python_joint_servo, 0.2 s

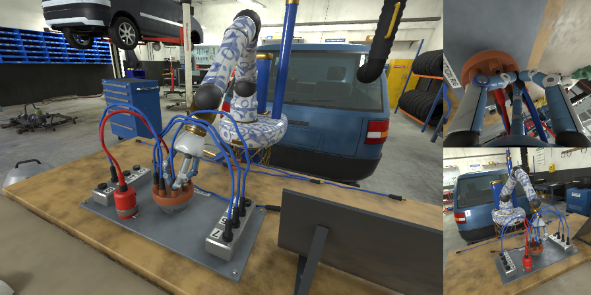R joints -17 44 -15 93 -10 20 40, 666 15 118, 43 -18 -89, 81 -36 46, 9, tips 0 -10 143, 11 6 144, -13 8 144. Torso joints 584. Base. Camera 1044 318 432, -84 -37 -39, -42 91 3
arm.servo_j([-0.305, 0.761, -0.263, 1.631, -0.167, 0.358, 0.706])
arm.gripper.move(0.009)
arm.move_thumb(0.000, -0.010, 0.143)
arm.move_index(0.011, 0.006, 0.144)
arm.move_middle(-0.013, 0.008, 0.144)
torso.move(0.584)
base.move(0.000, 0.000, 0.000)

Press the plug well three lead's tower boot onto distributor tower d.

arm.servo_j([-0.292, 0.780, -0.253, 1.616, -0.162, 0.361, 0.700])
arm.gripper.move(0.000)
arm.move_thumb(0.000, -0.005, 0.140)
arm.move_index(-0.002, -0.001, 0.136)
arm.move_middle(0.002, -0.002, 0.136)
torso.move(0.583)
